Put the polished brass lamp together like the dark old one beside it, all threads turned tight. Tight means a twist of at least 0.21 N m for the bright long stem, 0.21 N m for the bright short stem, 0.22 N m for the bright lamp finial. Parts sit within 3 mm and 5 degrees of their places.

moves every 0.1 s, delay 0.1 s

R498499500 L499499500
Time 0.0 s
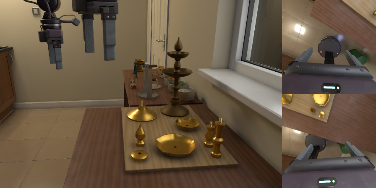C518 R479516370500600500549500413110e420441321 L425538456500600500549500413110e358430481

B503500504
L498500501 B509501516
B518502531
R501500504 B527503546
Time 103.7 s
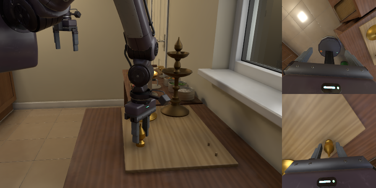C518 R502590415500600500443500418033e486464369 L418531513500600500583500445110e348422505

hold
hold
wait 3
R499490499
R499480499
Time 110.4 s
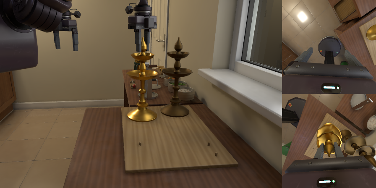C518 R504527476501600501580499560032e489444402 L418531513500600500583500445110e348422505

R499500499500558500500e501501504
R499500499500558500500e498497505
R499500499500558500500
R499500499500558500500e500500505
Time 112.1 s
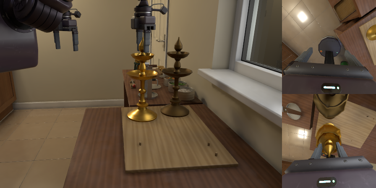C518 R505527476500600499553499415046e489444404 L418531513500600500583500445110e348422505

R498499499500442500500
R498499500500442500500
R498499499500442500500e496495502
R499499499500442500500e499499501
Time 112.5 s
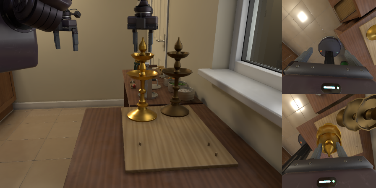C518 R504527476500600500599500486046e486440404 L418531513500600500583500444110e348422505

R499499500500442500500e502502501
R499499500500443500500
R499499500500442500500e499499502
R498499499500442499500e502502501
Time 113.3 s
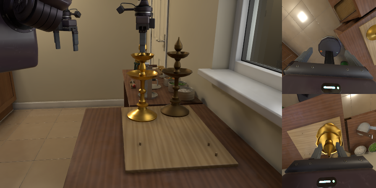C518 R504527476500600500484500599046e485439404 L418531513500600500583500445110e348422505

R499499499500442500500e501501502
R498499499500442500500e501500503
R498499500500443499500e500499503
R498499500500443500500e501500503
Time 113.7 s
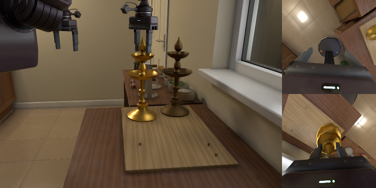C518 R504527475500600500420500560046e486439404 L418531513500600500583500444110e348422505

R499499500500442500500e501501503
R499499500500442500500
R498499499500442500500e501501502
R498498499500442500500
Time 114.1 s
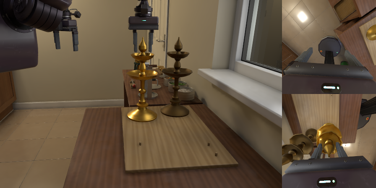C518 R505527476500600500406500467046e485439404 L418531513500600500583500444110e348422505

R499499499500442500500e502501502
R499499499500442500500
R499500499500445500460e497496503
R498499500500462500460
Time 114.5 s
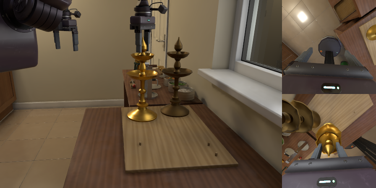C518 R505527475500600500455500410046e485439404 L418531513500600500583500445110e348422505

R498499500500482500460
R498499500500494500500
hold
R499499499500500500462
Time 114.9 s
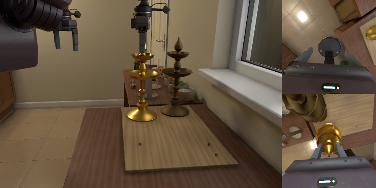C518 R504527476500600500491500400033e484437404 L418531513500600500583500444110e348422505

hold
hold
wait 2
R499499499500524499500
R499499499500549499500
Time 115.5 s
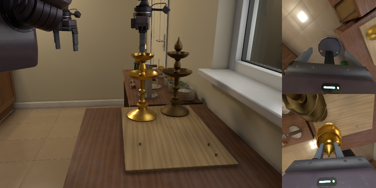C518 R504527476500600500491500400033e484438404 L418531514500600500583500445110e348422505

R499499499500557500500
R499499499500557500500
R498499499500558500500e510512501
R498499499500558500500
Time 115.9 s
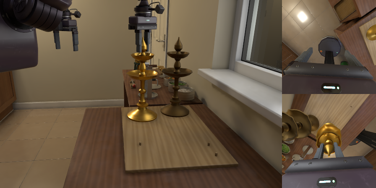C518 R504527476500600500416500445033e488442403 L418531514500600500583500445110e348422505

R499499499500558500500e502502502
R498499499500558500500
R498499499500558500500e498497503
R498499499500558500500
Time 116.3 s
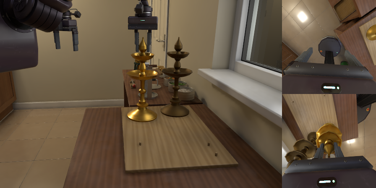C518 R504527476500600500402500519033e489444403 L418531514500600500583500444110e348422505

R498499499500558500500
R498499499500558500500e499498503
R498499499500557500500
R498499499500558500500e499499504
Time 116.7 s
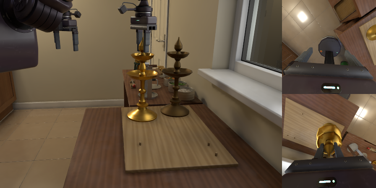C518 R505527476500600500452500588033e489443403 L419531513500600500583500444110e348422505

R498499499500558500500
R498499499500558500500e502502503
R498499499500558500500e499497504
R498499499500558500500
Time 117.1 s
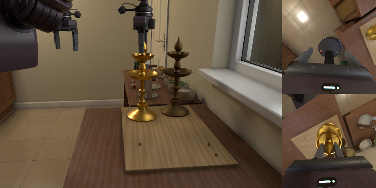C518 R505528476500600500547500588033e489443403 L418531514500600500583500444110e348422505

R498499500500558500500e500500504
R498499500500558500500e499498504
R498499499500558500500
R498499499500558500500e499498503
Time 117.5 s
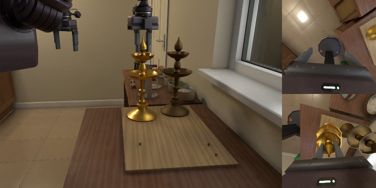C518 R504528476500600500598500521033e489444403 L418531513500600500583500444110e348422505

R498499500500558500500
R498499500500558500500e502502503
R499499499500558500500e499499503
R499499499500554500513
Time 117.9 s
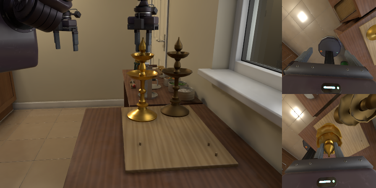C518 R504528476500600500585500447033e489444403 L418531513500600500583500444110e348422505

R498499500500537500500
R499499499500519500500
R499499499500507500500
hold
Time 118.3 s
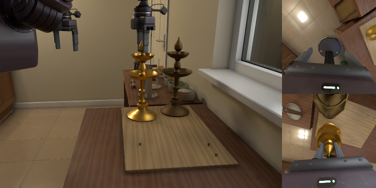C518 R504528476500600500542500409033e490444403 L418531513500600500583500445110e348422505

R498499500
hold
hold
hold
R498499499500476500500
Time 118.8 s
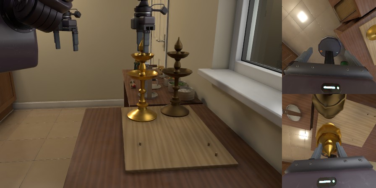C518 R504528476500600500541500409046e490444403 L418531513500600500583500444110e348422505

R498499499500451500500
R499499500500443500500
R499499500500443500500
R498499500501442500500
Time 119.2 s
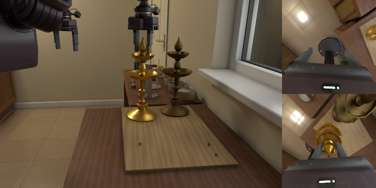C518 R505528476500600500594500465046e487441404 L418531513500600500583500444110e348422505

R498499499500442500500e498497502
R499499499500442499500
R499499500500442500500e500499503
R498499500500442500500e501500502
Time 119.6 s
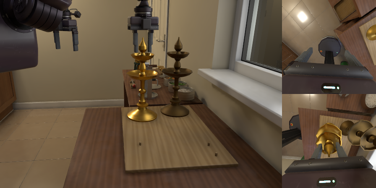C518 R504528475500600500586500550046e486439404 L418531513500600500583500444110e348422505

R499499500500443500500e502502502
R499499500500442499500e501501502
R498499499500442500500
R498499499500442500500e500500502
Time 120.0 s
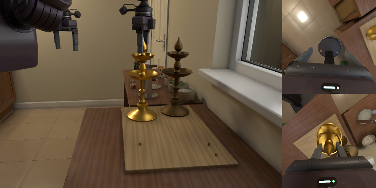C518 R504528476500600500527500596046e486440404 L418531513500600500583500444110e348422505

R498499500500442500500
R499499500500443500500e502502502
R499499499500442500500
R499500499500442500500e502501501
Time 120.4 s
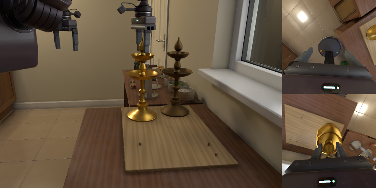C518 R505528476500600500435500576046e485439404 L418531513500600500583500445110e348423505

R498499500500443500500
R498499500500443500500e502502502
R498498499500442500500e502502501
R499499499500442500500e501501501
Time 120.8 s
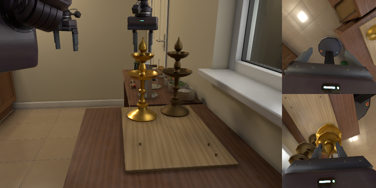C518 R504528476500600500400500510046e486439404 L418531513500600500583500444110e348422505

R499499500500442500500e501500502
R498499500500442500500
R498499500500442500500e501500502
R498499499500442500500
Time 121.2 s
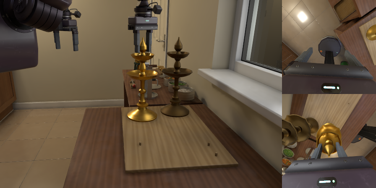C518 R504528476500600500437500422046e486439404 L418531513500600500583500444110e348422505

R499500499500446500460
R499499499500463500460
R498499499500482500460
R498499500500493500500
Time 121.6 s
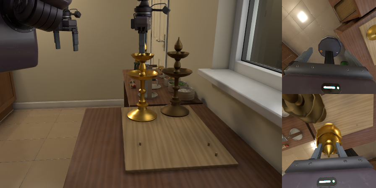C518 R504528475500600500489500401046e483437404 L418531513500600500583500444110e348422505

hold
hold
R499499499500501500467
hold
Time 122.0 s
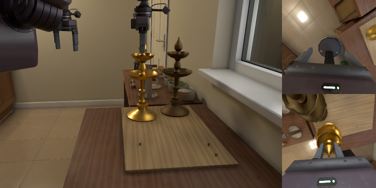C518 R504528476500600500491500400033e483437404 L418531513500600500583500444110e348422505

hold
R499499499500524499500e507507501
R499499499500548499500
R499499499500557500500
R498499499500558500500
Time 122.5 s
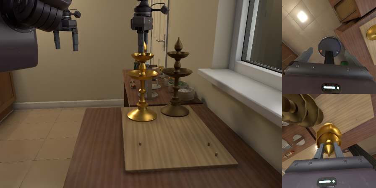C518 R504528476500600500457500410032e486439404 L418531514500600500583500445110e348422505

R498499499500558500500
R498499499500558500500
R498499499501558500500e503503501
R498499499500558500500
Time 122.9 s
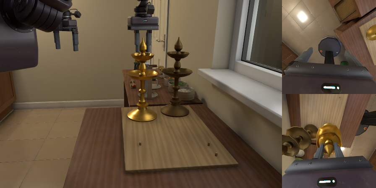C518 R504528476500600500401500487032e489443403 L418531514500600500583500444110e348422505

R498499499500558500500e502502503
R498499499500558500500e500500503
R498499499500557500500
R498499499500557500500e499499503
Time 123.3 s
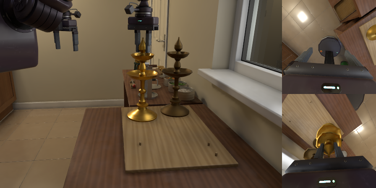C518 R504528476500600500419500559032e489443403 L418531513500600500583500444110e348422505

R498499499500558500500
R498499499500558500500e501501503
R498499499500558500500e499498504
R498499499500558500500
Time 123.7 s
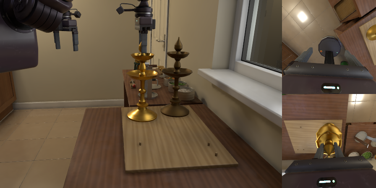C518 R505528476500600500494500600032e489444403 L418531514500600500583500444110e348422505

R498499499500558500500e500499503
R498499499500558500500
R498499499500557500500e500499504
R498499499500557500500e498497504
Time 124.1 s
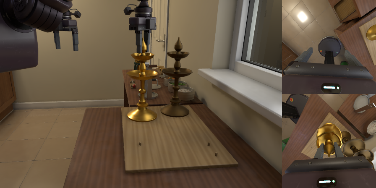C518 R504528476500600500573500569032e489444403 L418531514500600500583500444110e348422505

R498499500500558500500
R498499500500558500500e500499504
R498499499500558500500
R498499499500558500500
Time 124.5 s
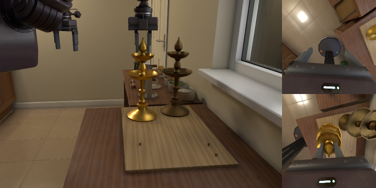C518 R504528476500600500598500478032e489444403 L418531513500600500583500444110e348422505

R499499499500558500500e499499503
R499499499500554500514
R498499500500537500500
R499499500500519500500
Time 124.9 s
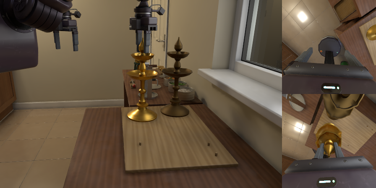C518 R504528476500600500557500418032e489444403 L418531514500600500583500445110e348422505

R499499499500507500500
hold
R498499500
hold
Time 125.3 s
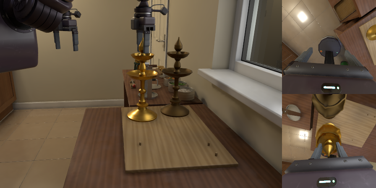C518 R505528475500600500541500409046e490445403 L418531513500600500583500444110e348422505

hold
hold
R498499499500478500500
R498499499500456500500
